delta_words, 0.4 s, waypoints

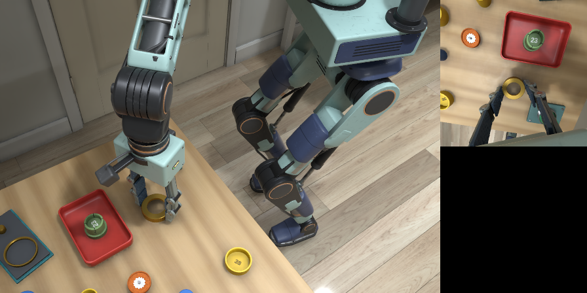R -82 698 428, 0 100 0, -87 0 49, 54. Base. Camera 722, 4 78 63, 100 -5 0

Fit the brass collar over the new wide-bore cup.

R up 9 tipaway 0 close 10 B500500500
